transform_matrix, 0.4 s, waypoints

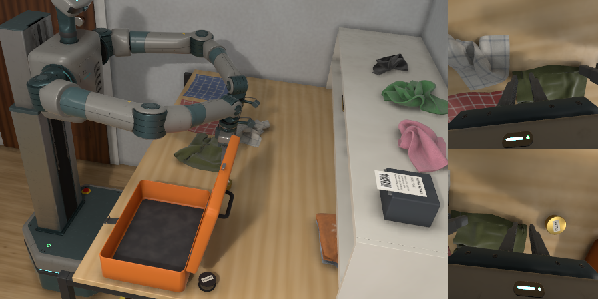R 696 -99 35, 0 0 -100, 0 -100 0, 32. L 695 78 35, -1 0 -100, 0 -100 0, 32. Base. Camera 875 -1472 1068, -11 81 -57, 98 18 6
right matrix: 1.000 -0.003 -0.002 0.696 -0.003 -1.000 0.000 -0.099 -0.002 0.000 -1.000 0.035; gripper: 0.032
left matrix: 1.000 -0.004 -0.005 0.695 -0.004 -1.000 0.004 0.078 -0.005 -0.004 -1.000 0.035; gripper: 0.032
base: 0.000 0.000 0.000

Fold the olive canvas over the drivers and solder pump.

right matrix: 0.995 -0.100 0.001 0.640 -0.100 -0.995 0.003 -0.143 0.001 -0.003 -1.000 0.113
left matrix: 0.995 -0.103 -0.010 0.657 -0.102 -0.995 0.008 0.149 -0.011 -0.007 -1.000 0.114
